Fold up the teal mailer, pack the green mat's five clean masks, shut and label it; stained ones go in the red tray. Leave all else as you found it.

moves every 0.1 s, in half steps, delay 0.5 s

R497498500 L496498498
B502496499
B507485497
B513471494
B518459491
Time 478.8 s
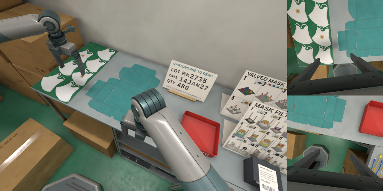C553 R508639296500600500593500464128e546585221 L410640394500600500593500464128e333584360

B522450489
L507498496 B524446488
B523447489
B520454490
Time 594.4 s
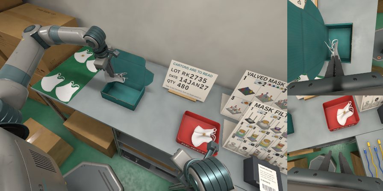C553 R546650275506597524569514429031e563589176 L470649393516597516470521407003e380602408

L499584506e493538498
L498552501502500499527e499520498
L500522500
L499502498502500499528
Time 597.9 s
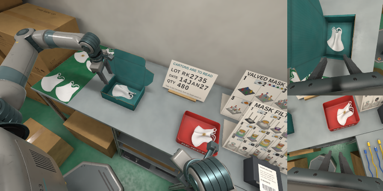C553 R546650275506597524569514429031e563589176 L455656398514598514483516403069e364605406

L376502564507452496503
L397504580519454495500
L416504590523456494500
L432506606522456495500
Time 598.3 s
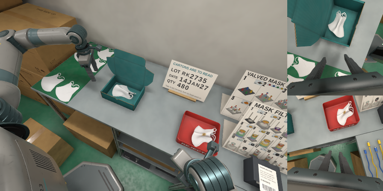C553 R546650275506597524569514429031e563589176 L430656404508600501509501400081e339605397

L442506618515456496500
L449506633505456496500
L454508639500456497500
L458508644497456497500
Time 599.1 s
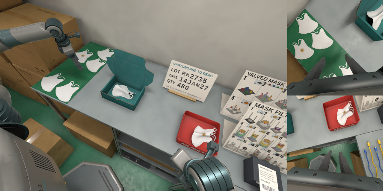C553 R546650275506597524569514429031e563589176 L403658430510598516553509416084e320605385

L462508643497456497500
L464506639497456497500
L466504635499458498500
L475502601499468498500
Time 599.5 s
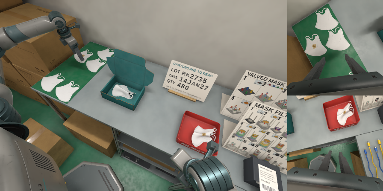C553 R546650275506597524569514429031e563589176 L397659452508599515572505431084e326606390

L486500561
L495498525501492502500
hold
hold
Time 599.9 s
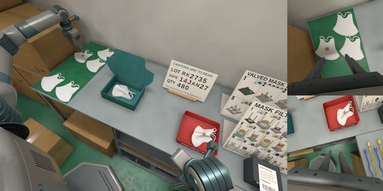C553 R546650275506597524569514429031e563589176 L390662478506599513588500453084e342606399

L500496497
hold
hold
hold
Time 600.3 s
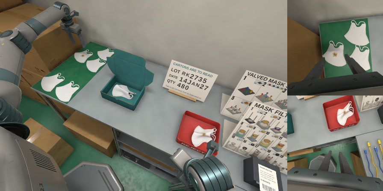C553 R546650275506597524569514429031e563589176 L387662488505599512593500463084e350606402

L502494496
hold
hold
hold
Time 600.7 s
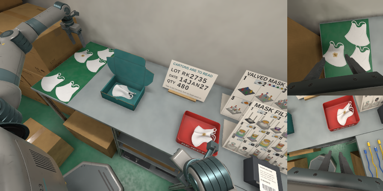C553 R546650275506597524569514429031e563589176 L387662488505599513593500463084e350606402

hold
L497530497
L497566497498500501500
L496594498
L497604500497500500500
L497596500
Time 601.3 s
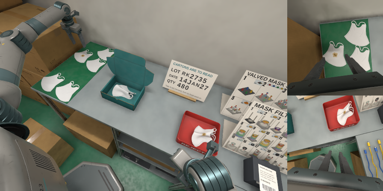C553 R546650275506597524569514429031e563589176 L387662488505599513593500463084e350606402

L497582497
L497560497
L499542496
L499524496
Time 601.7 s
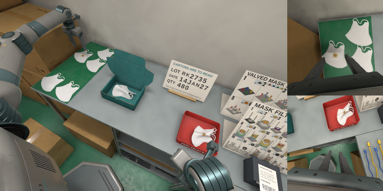C553 R546650275506597524569514429031e563589176 L387672488504599512593500463084e350609402

L499512496500500500489
L498508494
L498508494498500501490
L498508494498500501490
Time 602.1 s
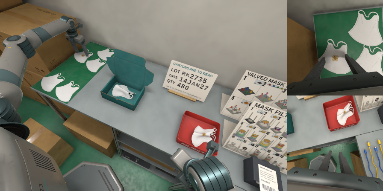C553 R546650275506597524569514429031e563589176 L387684488505599511593500463084e351613402

L498508494500500500490
L496508493500500500490
L496508493500500500490
L496510493500500500490
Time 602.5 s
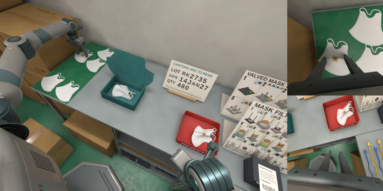C553 R546650275506597524569514429031e563589176 L387686488505599512593500463073e351614402

L496510493498500501490
L496510493498500501490
L496510493498500501490
L495510494500500500490
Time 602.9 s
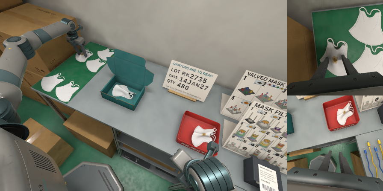C553 R546650275506597524569514429031e563589176 L387686488505599512593500463054e350613402

L495510494500500500490
L495510494500500500490
L496508495498500501490
L496496495498500501491
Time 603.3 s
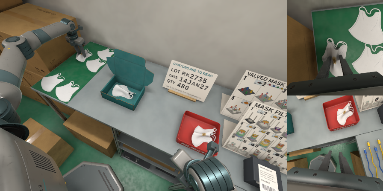C553 R546650275506597524569514429031e563589176 L387686487505599511593500463033e349613401

L496478495498500501493
L496444498498500501495
L497410497
L499380496e507464505
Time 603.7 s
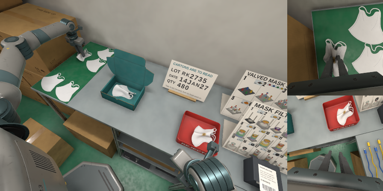C553 R546650275506597524569514429031e563589176 L387686486505599512593500463015e348613401

L499370496e509460505
L500398497
hold
hold
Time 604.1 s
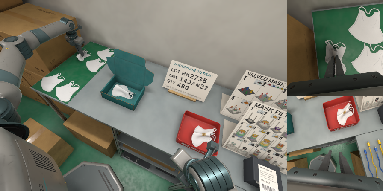C553 R546650275506597524569514429031e563589176 L386684486505599511593500463004e348613401

hold
hold
hold
L499496496
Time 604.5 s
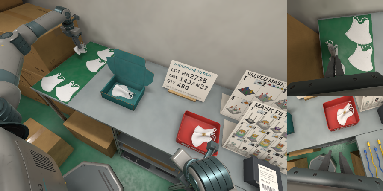C553 R546650275506597524569514429031e563589176 L386665486505599511593500463004e348606401

L501492492
L508466462502504499500
L519440429503508497500
L528422396503512497500
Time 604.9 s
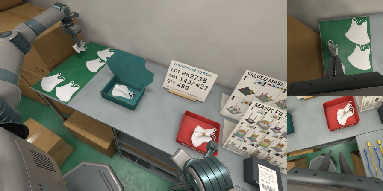C553 R546650275506597524569514429031e563589176 L386663486504599511593500463004e349606401

L533422377502514496500
L537436363502514496500
L539454356502516496500
L540470350502516496500
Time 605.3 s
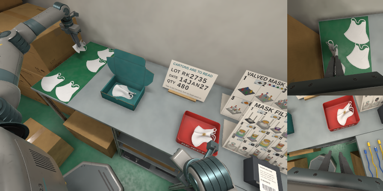C553 R546650275506597524569514429031e563589176 L387661484505599511593500462004e348606401

L540480347501516494500
L541484346501516494500
L541486346501518494500
L541486346501518494500
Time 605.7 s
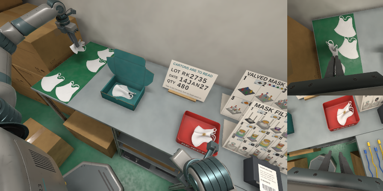C553 R546650275506597524569514429031e563589176 L393650463507599514589500455004e332604394

L543486345498518494500
L551486346486518496500
L562488350473518499500
L584490363464518501500
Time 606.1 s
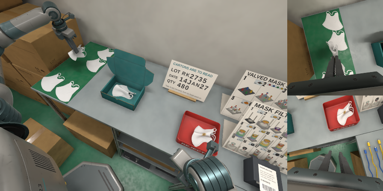C553 R546650275506597524569514429031e563589176 L399647444510598515586499448004e325604389

L605494382466518502500
Re500500500 L623496401474518503500e614496569
L633500416485518504500
L636500426497516503500
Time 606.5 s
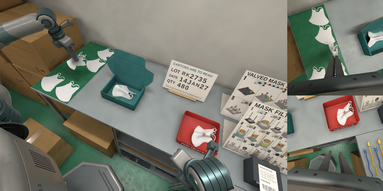C553 R546650275506597524569514429031e563589176 L406645420514598512580496440003e320604385

L637500430507516499500
L637500433519516492500
L640500434527516485500
L640500434530518480500e626490530
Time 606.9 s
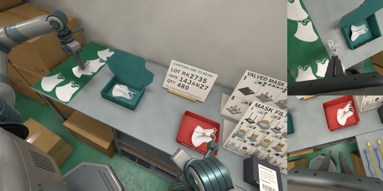C553 R546650275506597524569514429031e563589176 L425645401513599494574486434003e336604396

L643500434531518477500e631486524
L643500434525518480500e637490519
L643502434517516483500e645494512
L641502435510516490500
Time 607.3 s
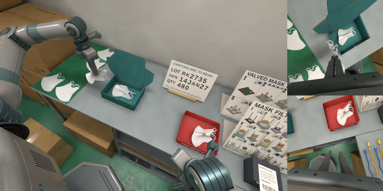C553 R546650275506597524569514429031e563589176 L447645391514599500568491427003e357602404

L641502435505516493500
L640502434503518495500
L640502434504518492500
L640500434504516492500
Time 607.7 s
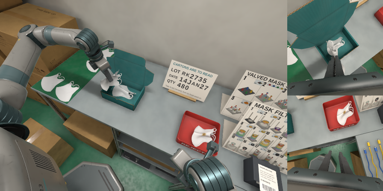C553 R546650275506597524569514429031e563589176 L466645383523597512561495421003e372600407

L640500434504516492500e638498466
L640500434505516493500
L641502435505518493500
L641502435505518493500
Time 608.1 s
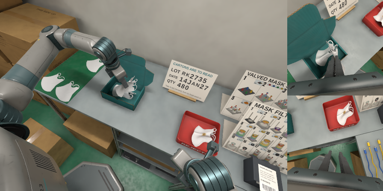C553 R546650275506597524569514429031e563589176 L489646373527595513553496415003e396600408

L639502436503516495500
L639500436503516495500
L639500436502516493500e612498431
L639500436504518492500
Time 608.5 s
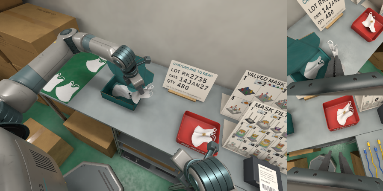C553 R546650275506597524569514429031e563589176 L514647362532594512544496410003e424600401

L638500438504516492500
L638498438505516493500
L638500438505516493500
L638502438505518493500
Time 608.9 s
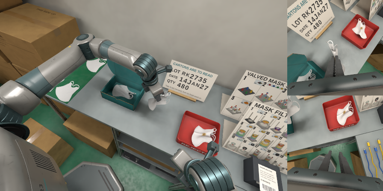C553 R547650275506597524569514429031e563589176 L534647354534593511537497407003e439600394

L639502436504518492500e598502390
L639504439504516492500e592500382
L638512440504516492500
L622542446503514495500
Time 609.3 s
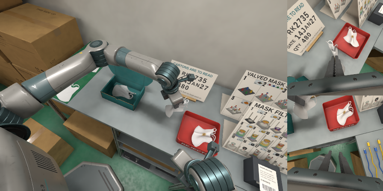C553 R547650275506597524569514429031e563589176 L559647343538592509528498404003e460599378

L601574455503512495500
L565608472
L534630488
L510630500e504578483
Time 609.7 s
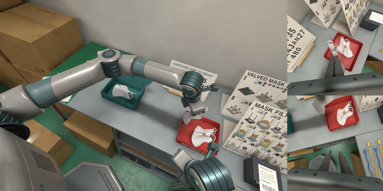C553 R547650275506597524569514429031e563589176 L581649333541591507518499402003e475599361

L500616503e500570490
L497582503e499548493
L497552500499500498527
L497522500
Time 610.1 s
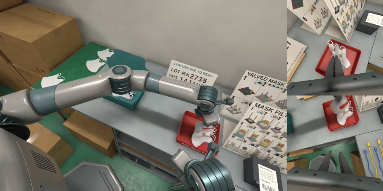C553 R547650275506597524569514429031e563589176 L594660327542591506514500401003e483604348

L496502501500500500538
L496494501
hold
hold
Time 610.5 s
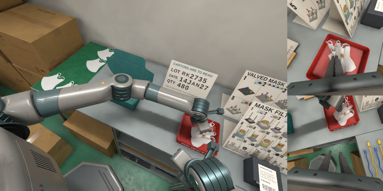C553 R546650275506597524569514429031e563589176 L595678327543590506513500401008e483616346

hold
hold
hold
L494496502
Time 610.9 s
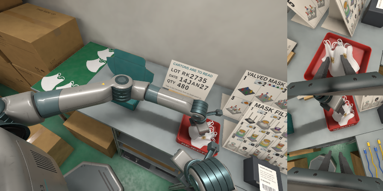C553 R547650275506597524569514429031e563589176 L595679327543590506513500401046e483617346

L493498504
hold
L494498502
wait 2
L497450500
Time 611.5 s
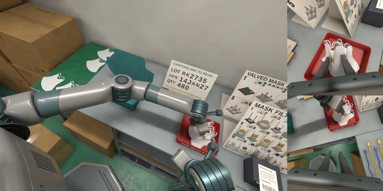C553 R547650275506597524569514429031e563589176 L595679327543590506513500401046e483617346

L497402500
L497366500
L487364503500500500514e500424503
L453400518498494501500e480442542
L413442539497488503503e452468586
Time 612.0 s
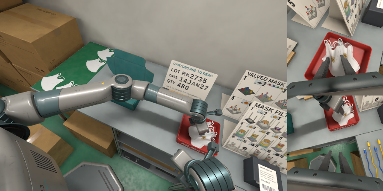C553 R547650275506597524569514429031e563589176 L594678327543590506513500401046e483616347

L380476556494482505500e431490617
L362494562494480505500e419502622
L358496563492480506500
L354500562494480508503
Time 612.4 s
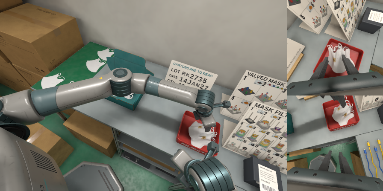C553 R547650275506597524569514429031e563589176 L594661327543590506513500401060e483608348

L354500562494478508500
L355500563494478508500
L353502564494478508500e404502588
L355500566494478508503
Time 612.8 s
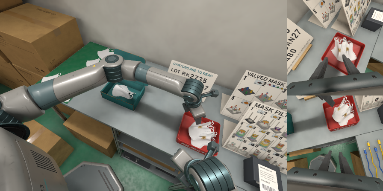C553 R547650275506597524569514429031e563589176 L577656335541591508522498403061e474604363

L355500563494480508500
L355502563494480508500
L355502563492478509500
L355500563494478508503
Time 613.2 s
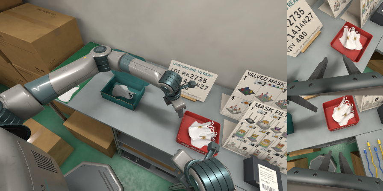C553 R547650275506597525569514429031e563590176 L555656345538592509533496406064e459605380

Re499500506 L355500563494478508500e381500554
L354500562494478508500e379496548
L355500563494478508500
L355500563494478508503
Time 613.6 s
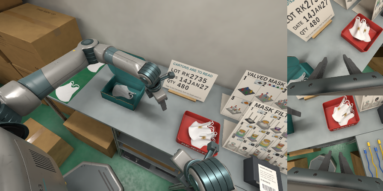C553 R546650275505597524569514429031e563588176 L530656356533594510545494411067e438605395

L356500562494478508500
L355502560492480509500
L355500560494480508500
L356500562494480508503
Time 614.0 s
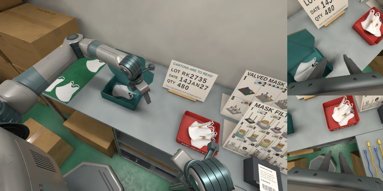C553 R546650275506597524569514429031e563588176 L511656364529595511554493416070e424605402

L356498562492478509500e356498502
L358498561490478513500e357494497
L358498561486478514500
L357498559481478518503
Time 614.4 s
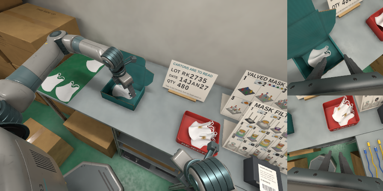C553 R546650275506597524569514429031e563588176 L489656373524596510564492423073e402605407

L358498561477478519500
L360498559476480518500
L360498559480480514500
L360498559486480509503
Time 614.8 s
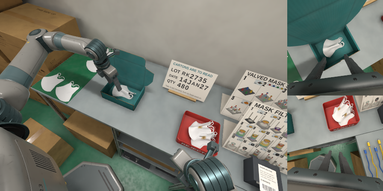C553 R546650275506597524569514429031e563588176 L467656383519598508572492431076e379605408

L362500562494478505500
L366500570504478502500
L380502587514476501500
L395504605520474502503
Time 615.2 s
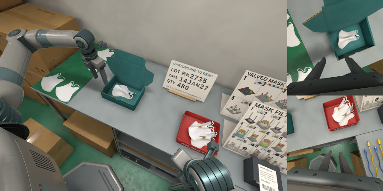C553 R546650275506597524569514429031e563588176 L442656394509600497581491442079e353606403

L426508624515474503500
L455512636508476506500
L484514643501476507500
L503516645498478507500
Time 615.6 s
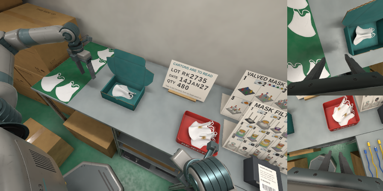C553 R546650275506597524569514429031e563588176 L421656405508600497587492452082e333605394

Re501502502 L515516646498478507500e584504545
L521516644498480507500e596504547
L522514646498480507500e608502548
L523514637498480507500e614502546
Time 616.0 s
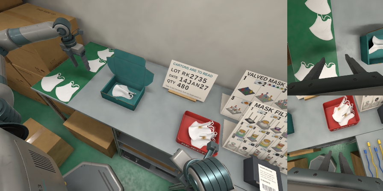C553 R546650275506597524569514429031e563588176 L412658425506600503593496464085e330606392

L518508600
L510504556
L505498522501496502500
hold
